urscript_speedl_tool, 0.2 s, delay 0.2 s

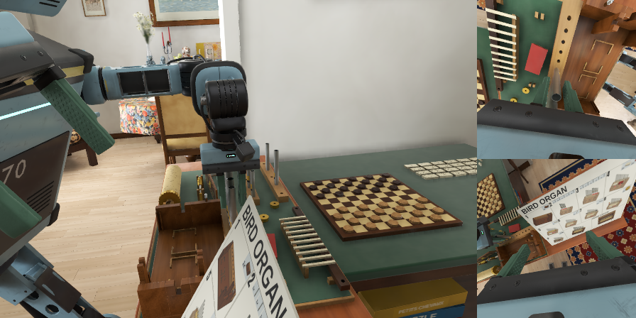R -144 89 227, 50 87 7, -5 11 -99, 110. L -27 304 563, 0 100 1, -99 0 -14, 27. Base. Camera 453, -2 36 93, 100 5 0

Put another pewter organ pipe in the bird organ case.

speedl(in_tool([0.000, 0.000, 0.000, 0.00, 0.00, 0.00]), a=5) # right
rq_move(0) # right
speedl(in_tool([-0.003, -0.006, -0.141, 0.00, 0.00, 0.00]), a=5) # left
rq_move(193) # left
set_base([0.000, 0.000, 0.00])
